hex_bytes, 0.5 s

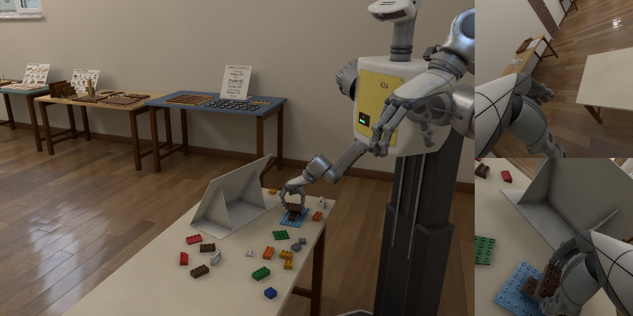R 238 833 1642, 0 100 1, -92 0 39, 58, tips 12 13 134, 26 87 135, 7 87 136, -11 47 60. L 318 251 747, 0 100 0, 95 0 32, 104, tips 9 10 133, 25 -112 135, 6 -113 135, -11 -113 131. Base. Camera 917, -1 34 94, 100 2 0

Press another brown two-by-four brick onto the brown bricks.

8057F280A8008008009648008077F48008008008008008008008008008058007FE800800800000800800800800800800800800800800800800800800800
